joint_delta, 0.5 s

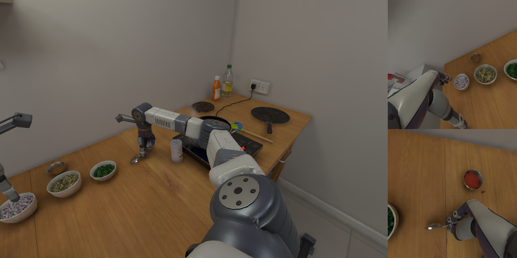R joints 58 60 -52 69 72 -87 59, 571 -474 819, -25 50 -83, 51 -66 -55, 0, tips 14 42 123, 24 48 125, 6 51 125, -10 42 56, -22 41 51. L joints 84 0 -65 77 43 -99 63, 619 -83 1012, 0 0 -100, -100 0 0, 96, tips 15 12 123, 21 -106 124, 4 -106 125, -13 -107 122, -28 -104 102. Torso joints 610. Base. Head -63 33. Camera 91 -79 1342, 38 -75 -55, -89 -46 0

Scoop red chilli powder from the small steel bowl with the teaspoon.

R502497500495499500497501t500497500i500503500m500503500r500500500l501500500 B500500500
